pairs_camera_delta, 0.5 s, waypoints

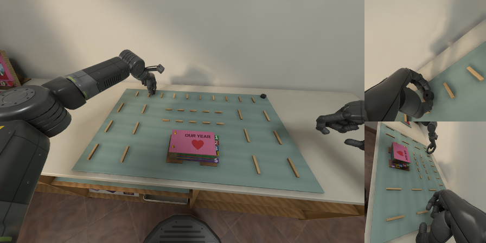R 402 45 324, 0 66 75, -71 -53 47, 18, tips 17 23 106, 17 70 108, 6 43 74, -10 40 66, -21 39 60. L -165 -166 667, 0 66 75, -8 75 -66, 19, tips 15 -30 124, 24 -65 125, 7 -64 125, -10 -41 58, -21 -41 52. Base. Head 0 36. Camera 420, 0 -66 -75

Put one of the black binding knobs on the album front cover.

R: position x=+0 y=+0 z=+0 grip=+1 thumb thumb_x=+0 thumb_y=+0 thumb_z=+0 index index_x=+0 index_y=+0 index_z=+0 middle middle_x=+0 middle_y=+0 middle_z=+0 ring ring_x=+0 ring_y=+0 ring_z=-1 little little_x=+0 little_y=+0 little_z=+0 | L: position x=+21 y=+14 z=-55 rotation rx=-0.1 ry=+1.5 rz=+1.2 grip=-15 thumb thumb_x=+1 thumb_y=-13 thumb_z=-4 index index_x=-1 index_y=+6 index_z=-2 middle middle_x=-1 middle_y=+8 middle_z=-3 ring ring_x=-1 ring_y=-1 ring_z=-1 little little_x=+0 little_y=+0 little_z=+0 | base forward=+0 left=+0 turn_left=+0.0
